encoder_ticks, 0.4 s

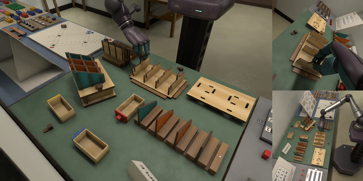R joints 62 81 71 97 -39 52 -76, 492 7 863, -1 9 -100, 6 99 9, 1, tips 14 39 124, 24 54 126, 6 55 125, -10 42 56, -22 42 51. Torso joints 709. Base. Camera 1002 409 1277, -55 -47 -69, -64 77 -2
2750,2974,2857,3154,1601,2638,1183,1,14,39,124,24,54,126,6,55,125,-10,42,56,-22,42,51,709,0,0,2048

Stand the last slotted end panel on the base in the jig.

2726,2948,2836,3169,1581,2606,1221,0,14,38,124,24,55,126,6,56,125,-10,41,56,-22,42,51,709,0,0,2048
